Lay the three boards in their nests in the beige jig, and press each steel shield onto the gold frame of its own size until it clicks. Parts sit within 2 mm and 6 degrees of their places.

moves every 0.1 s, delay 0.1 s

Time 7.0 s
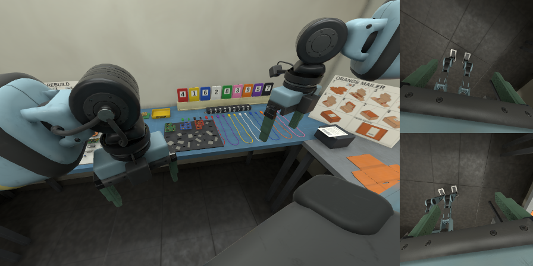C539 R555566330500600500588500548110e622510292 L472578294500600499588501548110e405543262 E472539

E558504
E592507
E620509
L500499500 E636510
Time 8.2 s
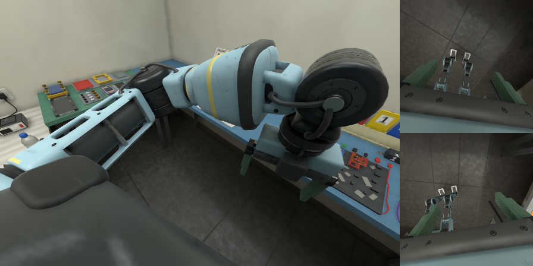C543 R614565241500600500589500454110e620508164 L539576290499600500588501453110e475541328 E528543

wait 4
L500500498499499500500
L500501495497498500500
L499501492495497500500e499500500
L499501490494496501500e497498501
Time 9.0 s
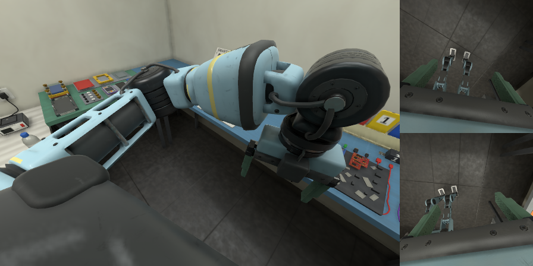C543 R614565240500600500589500453110e620508163 L539576289499600498589500454110e475542328 E529543

L499500488492495501500e497498501
L498501485490493501500e497500501
L498499482488491502500e496501502
L498498479487490502500e496500502
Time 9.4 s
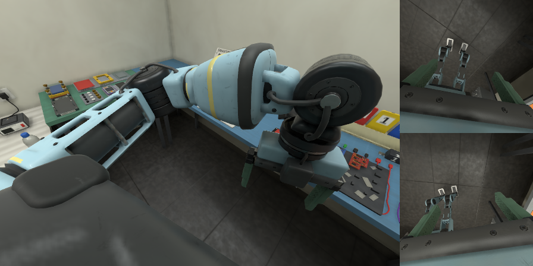C543 R615565241500600500589500453110e620508164 L538577284499599486592496462110e474542328 E529543

L498497477485489503500e496500502
L498494474483487505500e496499502
L498492473482485506500e495500502
L499489472481484507500e494501502
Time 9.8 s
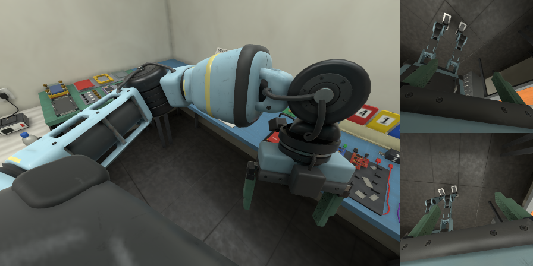C543 R614565240500600500589500453110e620508163 L538575274498594465598494480110e473541329 E529543

L499485472479483509500e494501502
L500482472477481511500e493501503
L503477473476480513500e493500503
L505473475475479516500e494500502
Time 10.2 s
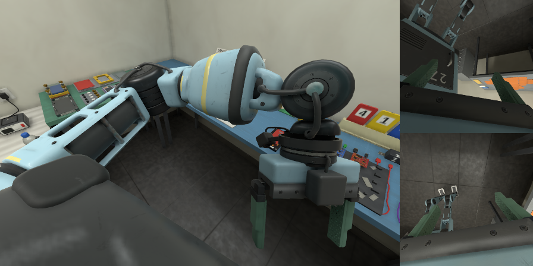C543 R615565241500600500589500453110e620508164 L538569262500578438600505506110e470542330 E529543

L507470478474477519500e492501503
L510467482473476521500e492501503
L514464487471476523500e492501503
L518462492470477526500e491500503
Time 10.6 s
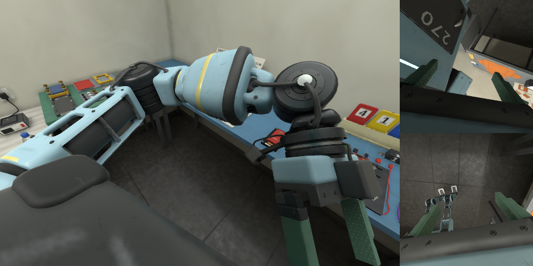C543 R614565241500600500589500453110e620508164 L541556252508550414587539531110e467541331 E529543

L521463499469477529500e491502503
L525464506468476531500e491501503
L528467514467477532500e490501503
L530470521466478534500e490501503
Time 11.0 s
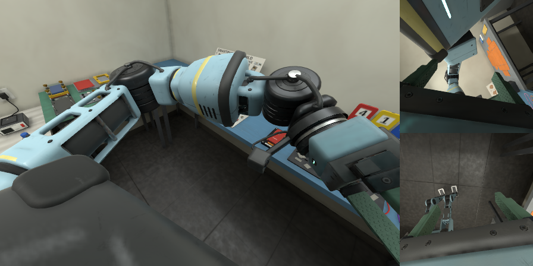C543 R614565241500600500589500453110e620508163 L550540251528515405549583527110e464541332 E529543

L532475527465478535500e491501502
L533483533463479536500e491502502
L532488536462480536500e492502502
L532495538461481535500e494503502
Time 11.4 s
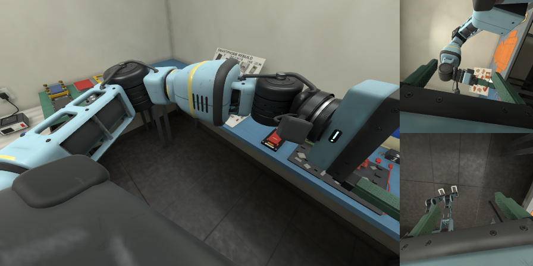C543 R615565241500600501589500453110e620508164 L564530263557490419496599485110e460541333 E529543

L531502540462481534500
L530508542464480534500
L527513544467478533500
L522517545470477531500
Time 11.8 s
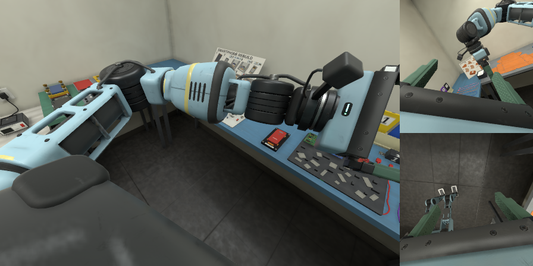C543 R614565240500600500589500453110e620508163 L577530280584488447465562430110e458541333 E529543

L517521547473477530500
L510523547475476528500
L502523544477475527500
L494525541478475526500
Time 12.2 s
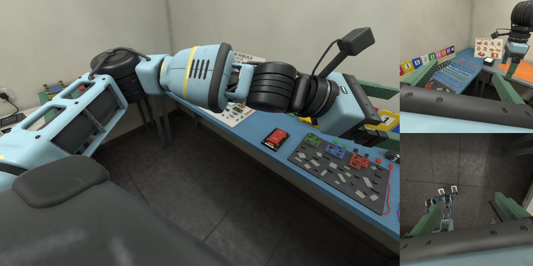C543 R614565241500600500589500453110e620508163 L584539300597514480478511403110e457534333 E529543

L488524538478475525500
L482525533479475524500
L477522528481476522500
L473521524482476521500
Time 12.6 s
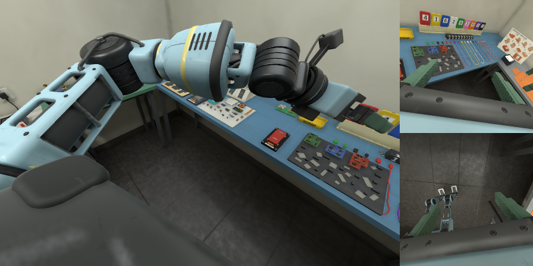C543 R614565241500600500589500453110e620508163 L579549316588547505518477404110e456528332 E529543

L469518519483476521500e498482495
L467515514484477520500e498483495
L466511510486479519500e498484495
L465510507487480518500
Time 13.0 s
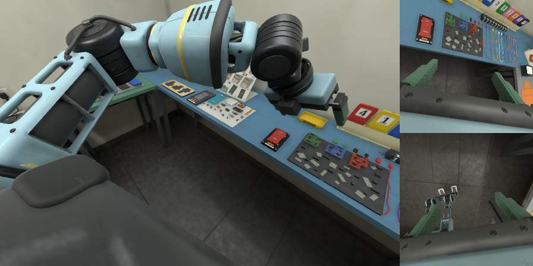C543 R615565241500600500589500453110e620508164 L566557325566573517557465426110e455522330 E529543

L466507505489480517500
L467504502490482516500
L468501499491484515500
L469499499493485514500
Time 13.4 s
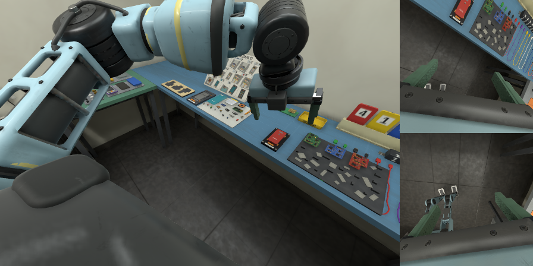C543 R615565241500600500589500453110e620508164 L551561327540590518584472453110e454517329 E529543

L471498498494486513500
L474497497494487511500
L477496497495489510500
L479495498496491509500
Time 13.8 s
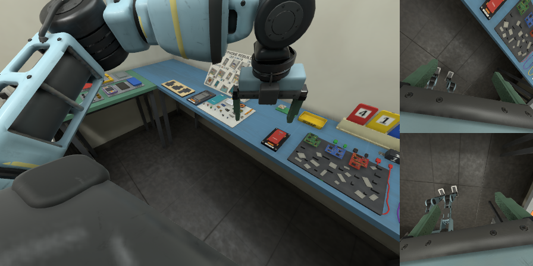C543 R615565241500600500589500453110e620508164 L539560326519597514596485474110e452513327 E529543

L483495497497492508500
L486496497498493507500
L489496498499495505500
L492497499499497504500
